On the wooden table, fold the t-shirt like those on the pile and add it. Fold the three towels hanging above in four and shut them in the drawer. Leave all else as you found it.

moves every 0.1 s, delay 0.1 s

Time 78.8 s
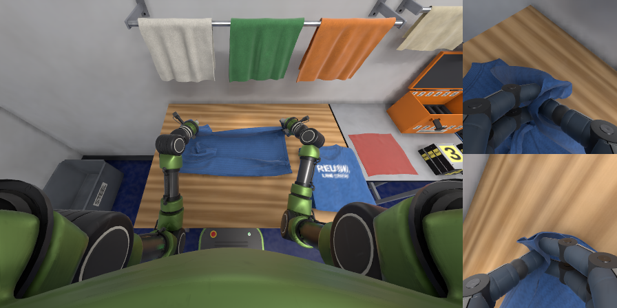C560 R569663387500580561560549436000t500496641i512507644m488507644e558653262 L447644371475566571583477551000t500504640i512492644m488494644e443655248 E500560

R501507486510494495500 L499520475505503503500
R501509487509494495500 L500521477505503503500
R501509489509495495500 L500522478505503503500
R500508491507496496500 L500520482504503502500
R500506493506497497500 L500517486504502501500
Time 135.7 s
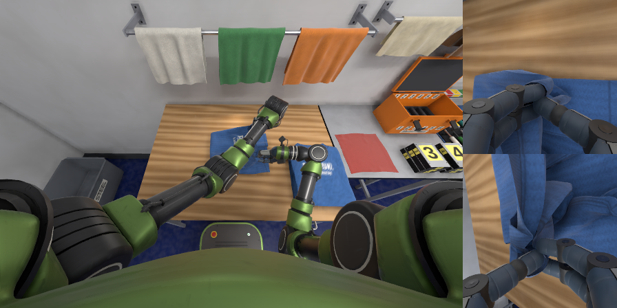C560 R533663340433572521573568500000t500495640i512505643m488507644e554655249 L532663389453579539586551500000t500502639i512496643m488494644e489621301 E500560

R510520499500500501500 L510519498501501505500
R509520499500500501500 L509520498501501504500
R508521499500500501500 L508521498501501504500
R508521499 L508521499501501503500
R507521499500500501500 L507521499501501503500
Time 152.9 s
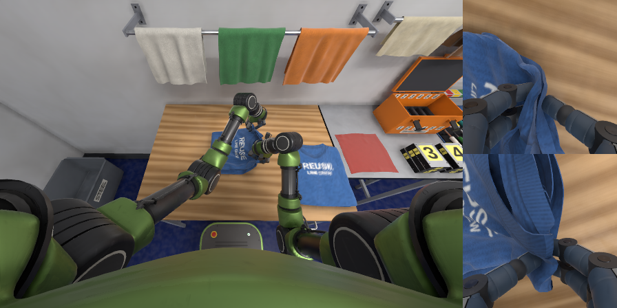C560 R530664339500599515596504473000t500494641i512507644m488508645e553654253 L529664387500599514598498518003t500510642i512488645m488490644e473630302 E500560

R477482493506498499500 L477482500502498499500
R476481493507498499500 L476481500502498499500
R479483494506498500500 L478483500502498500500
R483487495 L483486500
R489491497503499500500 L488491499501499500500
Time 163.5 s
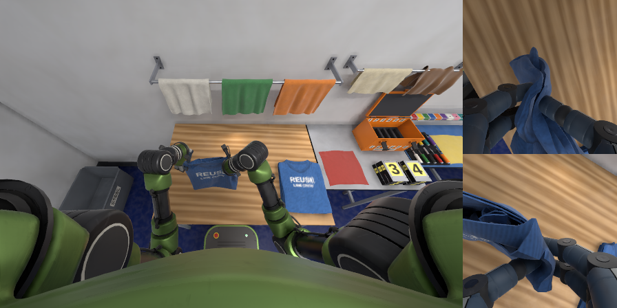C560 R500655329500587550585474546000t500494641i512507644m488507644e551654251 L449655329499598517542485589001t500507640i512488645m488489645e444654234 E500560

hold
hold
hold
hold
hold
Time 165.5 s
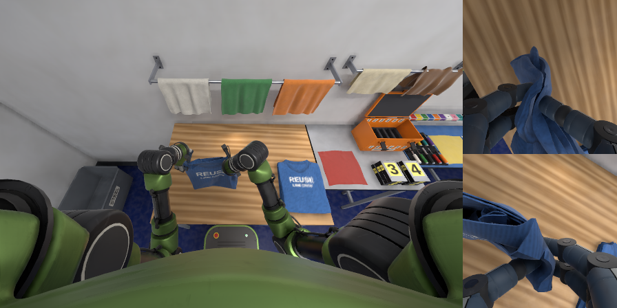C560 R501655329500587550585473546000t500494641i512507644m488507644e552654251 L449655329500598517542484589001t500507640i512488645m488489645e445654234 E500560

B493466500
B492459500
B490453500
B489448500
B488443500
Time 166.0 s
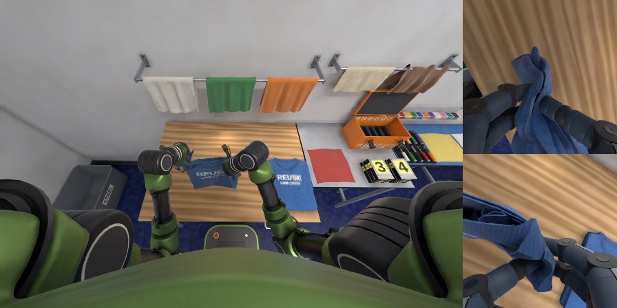C560 R500655329500587550585474546000t500494641i512507644m488507644e549654251 L449655329499598517542485589001t500507640i512488645m488489645e442654235 E500560

B488438499
B487434499
B486431500
B485430500
B485429500
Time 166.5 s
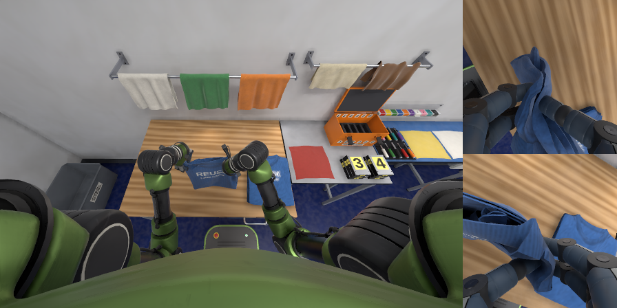C560 R500655329500587550585474546000t500494641i512507644m488507644e548654252 L449655329499598517542485589001t500507640i512488645m488489645e441654235 E500560

B485428500
B486428500
B486430500
B487433500
B487436500
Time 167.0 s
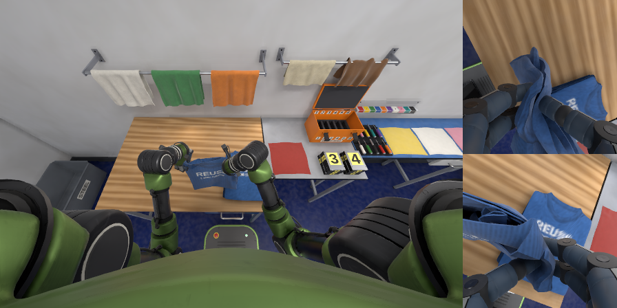C560 R500655329500587550585474546000t500494641i512507644m488507644e547654252 L448655329499598517542485589001t500507640i512488645m488489645e440654235 E500560

B488440500
B488445500
B490451499
B491457499
B492463500
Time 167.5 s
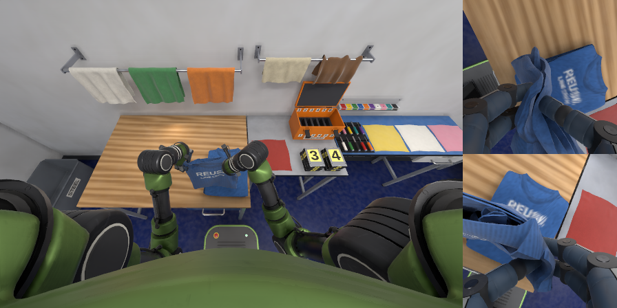C560 R499655329499587550585474546000t500494641i512507644m488507644e548654252 L448655329499598517542485589001t500507640i512488645m488489645e441654235 E500560

B494470500
B496478500
B497485500
hold
hold
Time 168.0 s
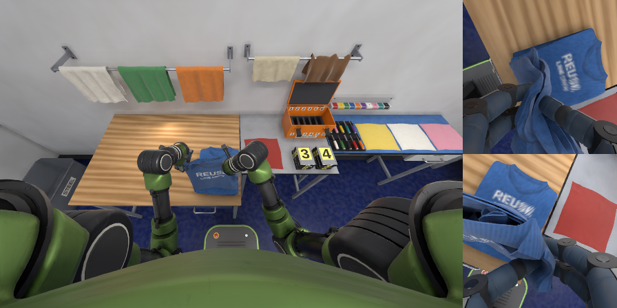C560 R499655329499587550585474546000t500494640i512507644m488507644e550654251 L448655329499598517542485589001t500507640i512488645m488489645e442654234 E500560

hold
L498500499
hold
hold
hold
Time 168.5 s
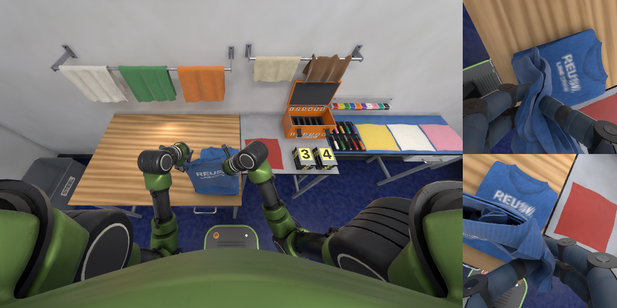C560 R500655329500587550585474546000t500494640i512507644m488507644e552654251 L449655329499598517542485589001t500507640i512488645m488489645e445654234 E500560

hold
hold
hold
hold
hold
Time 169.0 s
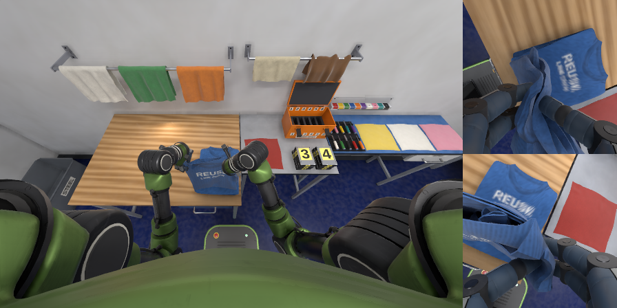C560 R500655329500587550585474546000t500494640i512507644m488507644e551654251 L449655329499598517542485589001t500507640i512488645m488489645e444654234 E500560

hold
hold
hold
hold
R502501494 L501501495
R503503490 L503504490
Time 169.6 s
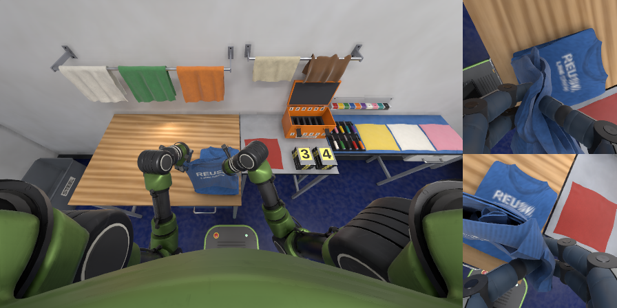C560 R500655329500587550585474546000t500494640i512507644m488507644e551654251 L449655329499598517542485589001t500507640i512488645m488489645e444654234 E500560

R505510486499500500500 L504510486
R506517486 L505517485499499499500
R505524490497499499500 L504524490
R503528497495498499500 L503528496498498499500
R502529506494498499500 L502529505
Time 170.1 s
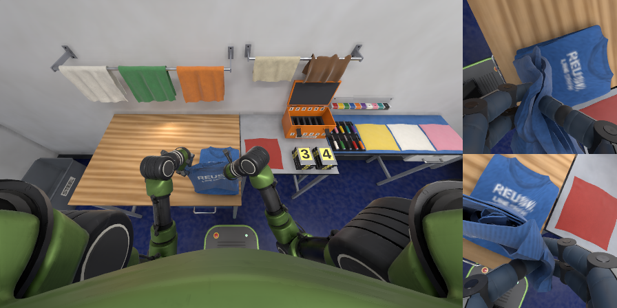C560 R501660325500587549585474547000t500494640i512507644m488507644e555655246 L450660326500599517542485590001t500507640i512488645m488489645e444653227 E500560

R501528513494498500500 L501528513498498500500
R501526519495499500500 L501526519498499500500
R501523523496499500500 L501524522
R501521524496500500500 L501522523499499500500
R501521525496499500500 L501521524499499500500t500478487
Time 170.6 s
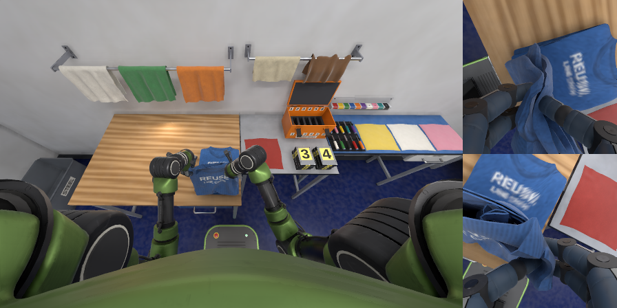C560 R502670330500591542583477550000t500494640i512507644m488507644e554655248 L451670330500599514540487591001t500507640i512488645m488489645e444653228 E500560

R502520525496499500500 L500520524499499500500
R501521524496499500500 L500521524499499500500
R501521525496499500500 L500521524499499500500
R501521524495499499500 L500521524498499500500
R501521525495499499500 L500521524498499500500
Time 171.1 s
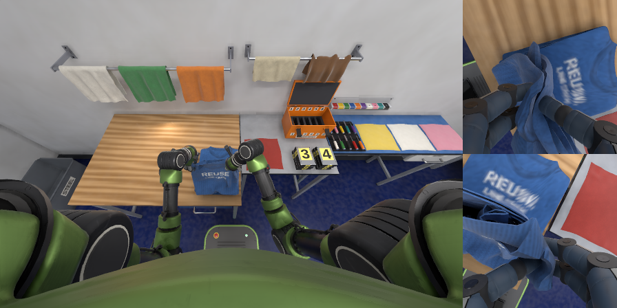C560 R502679340499593537583480552000t500494640i512507644m488507644e550654255 L451679340500599512539489591001t500507640i512488645m488489645e444654235 E500560

R501521524495499499500 L500521524498498499500
R500521524495499500500 L501522524
R501521524495499500500 L501521524499498500500
R501521524495498500500 L501522523498499500500
R501521523495498500500 L500521523498499500500
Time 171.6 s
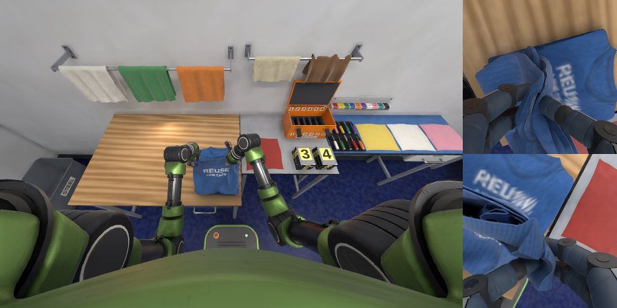C560 R502687349500595530582483555000t500494640i512507644m488507644e547653264 L451687349500600509537492592001t500507640i512488645m488489645e444655244 E500560

R501518521496499500500 L500518520
R500514517497499500500 L500514516
L500508510500499500500
R500504504
R501501500
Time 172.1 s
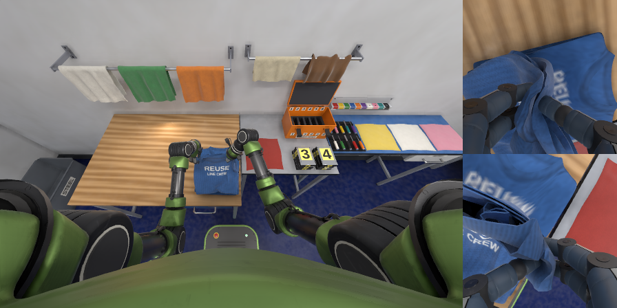C560 R502694357500597525581486557000t500494640i512507644m488507644e545650272 L451694356500600507536494593001t500507640i512488645m488489645e444654251 E500560

R501500499500500500500
R501499499
hold
hold
hold
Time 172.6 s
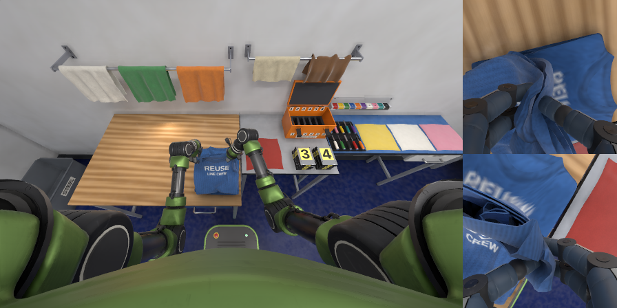C560 R502695357500597524581486557000t500494640i512507644m488507644e545650273 L451695357500600507536493593001t500507640i512488645m488489645e444654252 E500560

R500499499
R500499500 L501500499
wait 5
L500498499
Re499505502 Le500505502
Re499509503 Le500510503
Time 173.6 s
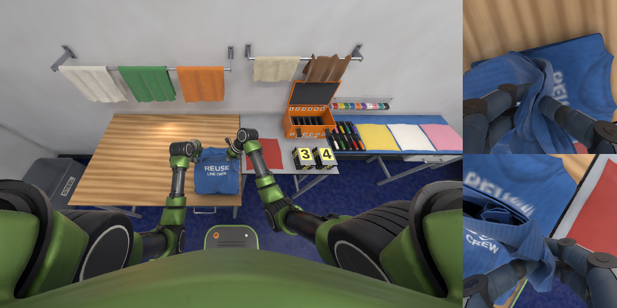C560 R502695358500597524581486557000t500494640i512507644m488507644e545650273 L451695357500600507536494593001t500507640i512488645m488489645e444654252 E500560

Re499514504 Le500515504
R500498499e498518505 Le500519506
Re498521506 Le500522507
Re498524507 Le500525508
Re498525508 Le500527509
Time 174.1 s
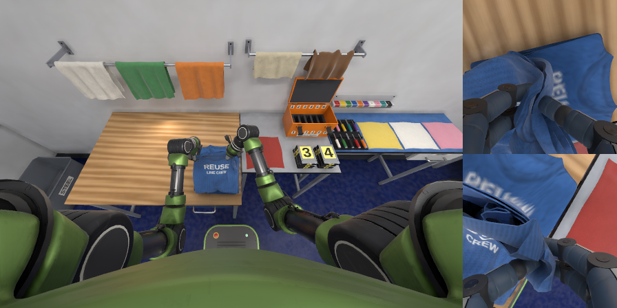C560 R502688358500597524581486557000t500494640i512507644m488507644e544649274 L451688357500600507536493593001t500507640i512488645m488489645e444653253 E500560

Re497526508 Le500528510
Re497525509 Le500527511
Re497524509 Le500526511
Re497522509 Le500524511
R501500499e497519508 Le500521510
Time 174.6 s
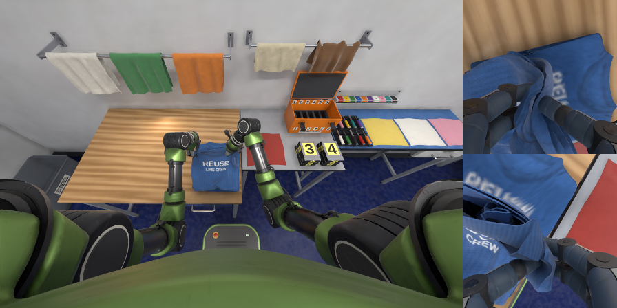C560 R502677358500597525581486557000t500494640i512507644m488507644e543648277 L451678357500600507536493593001t500507640i512488645m488489645e444653256 E500560

Re498516507 Le500518509
L501500499
Re499508505 Le500509505
hold
hold
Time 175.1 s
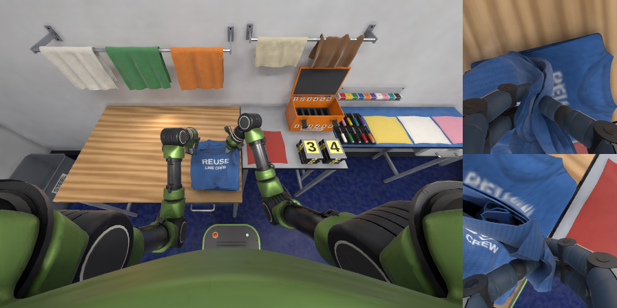C560 R502671357500597524581486557000t500494640i512507644m488507644e543648279 L451672357500600507536493593001t500507640i512488645m488489645e444653258 E500560

hold
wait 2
R500503502499500500500 L500503502
R500507505 L500506505499500500500
R501512510498499500500 L500512510499499500500
R501517514498499500500 L500516514498499500500
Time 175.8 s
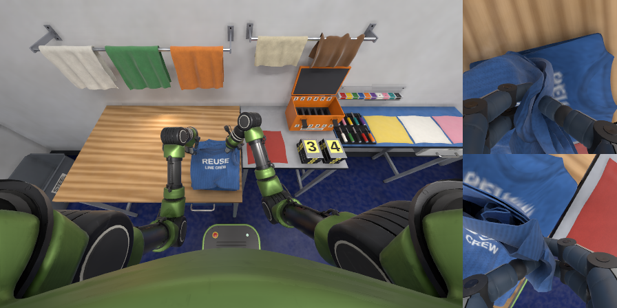C560 R502672359500597524581486557000t500494640i512507644m488507644e543648280 L451672358500600506536494593001t500507640i512488645m488489645e444654259 E500560

R501520517497499500500 L500519517
R501521518497499500500 L500520518498499500500
R501521518497499500500 L500521519498498500500
R501521518498498500500 L500521519498498500500
R501520519497498500500 L501521519498498500500
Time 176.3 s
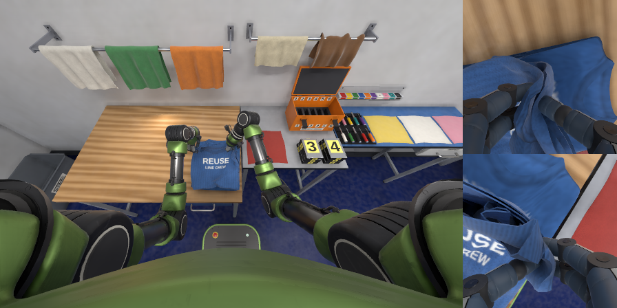C560 R502680365500598520580488559000t500494640i512507644m488507644e542646284 L451680365500600503534497594001t500507640i512488645m488489645e444653264 E500560

R501521519 L501521518498499500500
R501520519497499499500 L501521519498499500500
R501521518497499499500 L500521518498499500500
R501521519497499500500 L500520519498499500500
R501521519497498500500 L500521518497499500500i500524488
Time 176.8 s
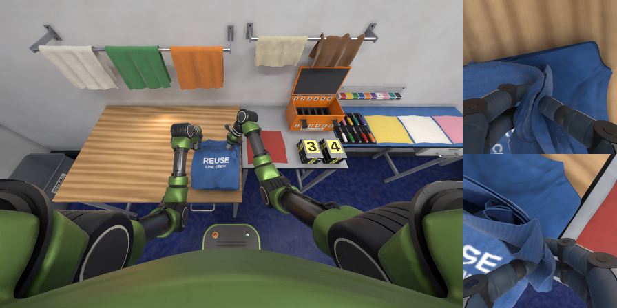C560 R502688373500599515579490561000t500494640i512507644m488507644e541642292 L451688373500600500533500595001t500507640i512488645m488489645e444651271 E500560

R501521519496498500500 L500521519497499500500
R501520519496498500500 L500521519497499500500
R502520519496499500500 L500520519497499500500t500478487
R502520519496499500500 L500520519497499500500
R501521519496498500500 L501521518497499500500
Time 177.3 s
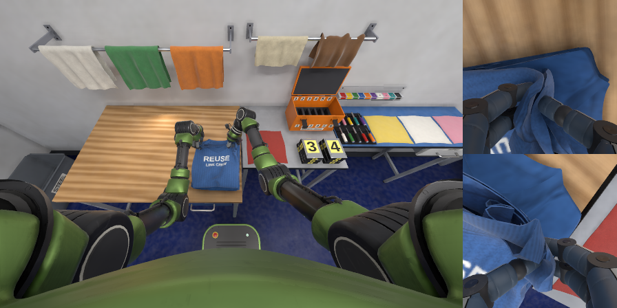C560 R502697380500600510577494563000t500494640i512507644m488507644e539635301 L451697380500600495532504595001t500506640i512488646m488489645e444649279 E500560

R501521518496498500500 L501521518497499500500
R501518515496499500500 L501519515496499500500
R501514511496500500500 L500515511
L500508507498500500500
hold
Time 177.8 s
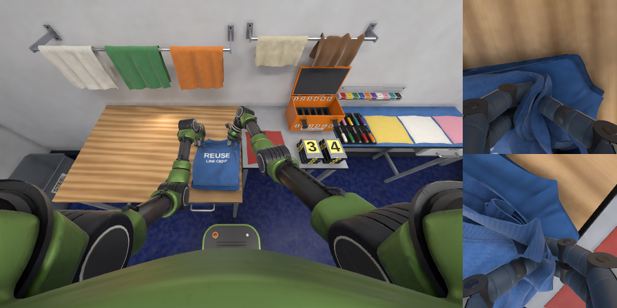C560 R502705387500600504576497564000t500494640i512507644m488507644e536622315 L451704386500600490530509595001t500506640i512488646m488488645e444645287 E500560

L500502500
hold
L500501499500500500500
hold
hold
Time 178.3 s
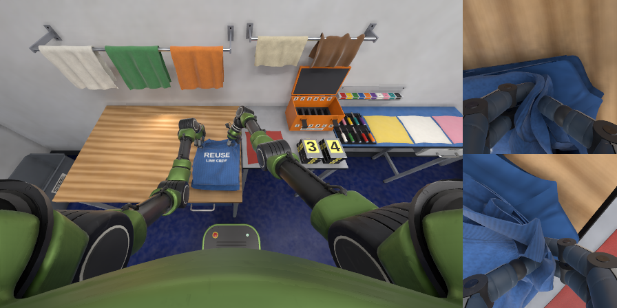C560 R502705387500600503576498564000t500494640i512507644m488507644e536619318 L451705387500599490531510595001t500506640i512488646m488488645e444644290 E500560

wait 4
L501500499
R502500499t500520488i500481490m500480490
R503500499501500500500t500516492i500485492m500484492 L501500500t500479488
R504499500t500514494i500487494m500486494 L501501501i500523488m500522489
R504499500t500509497i500492496m500490496 L502501501501500500500t500486493i500518492m500517492
R504499501501500500500t500497502i500502500m500501500 L502500501t500500501i500505498m500504498
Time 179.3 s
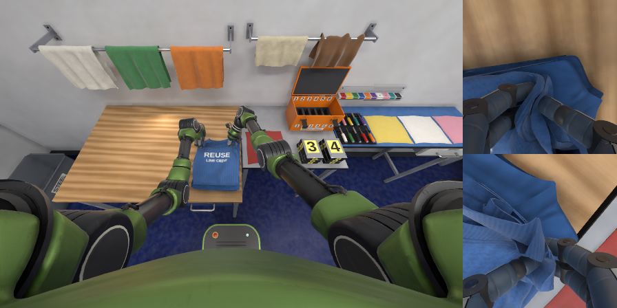C560 R502705387500600503576498564000t500494641i512507645m488508645e536619318 L451705387500599489531510595001t500506640i512488646m488488645e444644290 E500560

Rt500489504i500509501m500508501 L502500502t500511505i500496501m500495501
R504499500501500500500t500488504i500509501m500508501 L502500502501500500500t500514505i500493500m500492501
R503499500501500500500t500486503i500512501m500511501 L502500502t500515504i500491500m500490501
R503499500502500500500t500490502i500506501m500506501 L502499501501500500500t500511502i500493500m500492501
R503499500t500488501i500506500m500506500 L501498501t500506500i500491500m500491500
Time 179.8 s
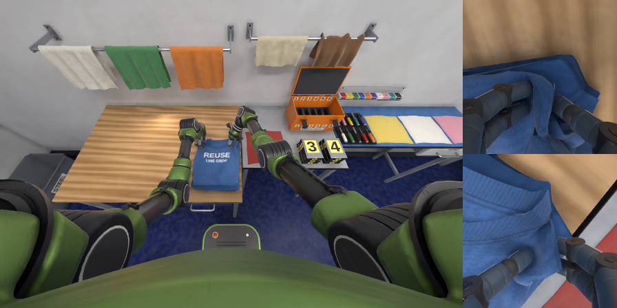C560 R504705388500600504576497564017t500482645i512517646m488516646e537619317 L451705388500600490530509595021t500520646i512482646m488482646e444643290 E500560

R503499499t500491500m500504500 L501498501501500500500i500495500m500491500
R503498499501500500500t500490500i500505500m500505500 L501499502t500502499m500491500
R503499500t500492499i500505500m500505500 L501499502501500500500t500504499i500497500
R503499500501500500500t500493499i500505500m500505500 L501499502t500503500i500497500m500499500
R503499501t500493499i500506500m500506500 L501499502501500500500t500505500i500495500m500498500
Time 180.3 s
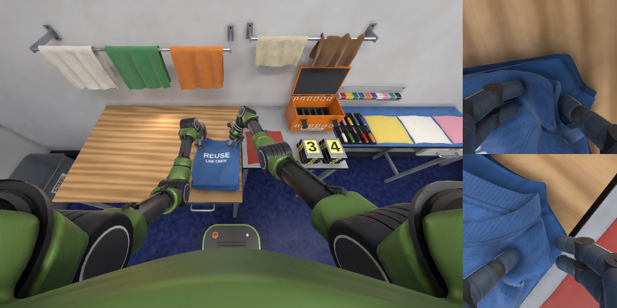C560 R505705389500600506576496564039t500468646i512524647m488524647e537620317 L452705389500600491530508595038t500527645i512474646m488470646e445643291 E500560

R503498500501500500500t500495500 L501499502m500499500
R502498500501500500500t500494500i500505500m500506500 L501499502501500500500t500505500i500495500m500497500
R502498500t500496500i500504500m500504500 L500499502t500504500i500496500m500497500
R502499500502500500500t500495500i500505500m500505500 L500499502501500500500t500504500i500496500m500496500
R503499501t500497500 L500499503501500500500t500504500i500496500m500496500
